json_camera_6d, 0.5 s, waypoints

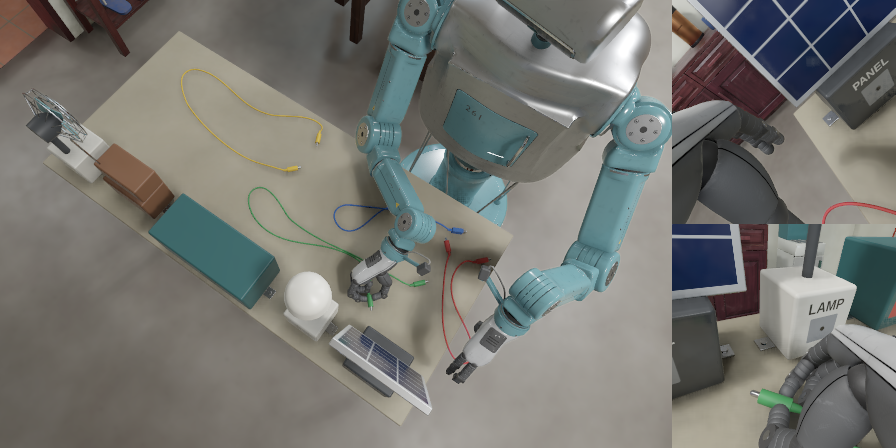R 77 182 1070, 5 82 57, -99 9 -5, 1, tips 18 34 105, 19 56 107, 6 44 73. L 272 259 942, -1 34 94, 57 -77 29, 96, tips 15 12 123, 21 -106 124, 4 -106 125. Base. Camera 1841, 1 -34 -94
{"right": {"position": [0.077, 0.182, 1.070], "rotation": [0.094, 0.568, -0.818, -0.994, 0.092, -0.050], "gripper": 0.001, "thumb": [0.018, 0.034, 0.105], "index": [0.019, 0.056, 0.107], "middle": [0.006, 0.044, 0.073]}, "left": {"position": [0.272, 0.259, 0.942], "rotation": [-0.819, -0.544, 0.184, 0.574, -0.768, 0.286], "gripper": 0.096, "thumb": [0.015, 0.012, 0.123], "index": [0.021, -0.106, 0.124], "middle": [0.004, -0.106, 0.125]}, "base": [0.000, 0.000, 0.000]}

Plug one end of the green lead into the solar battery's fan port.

{"right": {"position": [0.086, 0.162, 1.053], "rotation": [0.094, 0.568, -0.818, -0.994, 0.092, -0.051], "gripper": 0.000, "thumb": [0.018, 0.039, 0.103], "index": [0.020, 0.051, 0.105], "middle": [0.006, 0.044, 0.067]}, "left": {"position": [0.272, 0.259, 0.942], "rotation": [-0.819, -0.544, 0.184, 0.574, -0.768, 0.286], "gripper": 0.096, "thumb": [0.015, 0.012, 0.123], "index": [0.021, -0.106, 0.124], "middle": [0.004, -0.106, 0.125]}, "base": [0.000, 0.000, 0.000]}
